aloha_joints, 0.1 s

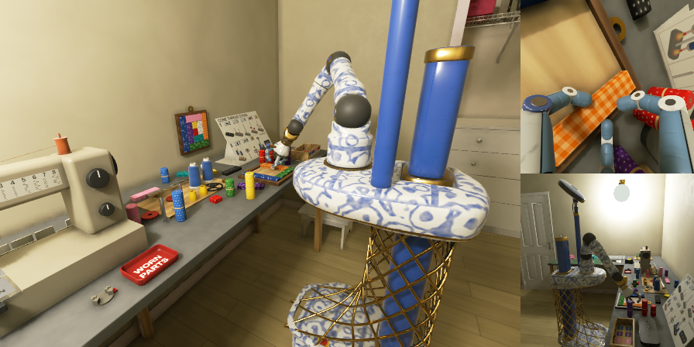R joints 69 56 34 111 20 -5 -12, 511 -286 29, 55 -2 -84, 38 -88 27, 39, tips 0 -32 133, 20 12 130, -24 14 132. Torso joints 583. Base. Camera -110 838 437, 50 -80 -34, -86 -52 -4
[1.211, 0.985, 0.585, 1.939, 0.343, -0.082, -0.212, 0.28, 0.000, -0.032, 0.133, 0.020, 0.012, 0.130, -0.024, 0.014, 0.132, 0.583, 0.000, 0.000, 0.000]

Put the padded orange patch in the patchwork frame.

[1.213, 0.980, 0.587, 1.944, 0.343, -0.083, -0.212, 0.30, 0.000, -0.034, 0.136, 0.022, 0.013, 0.130, -0.026, 0.015, 0.133, 0.583, 0.000, 0.000, 0.000]
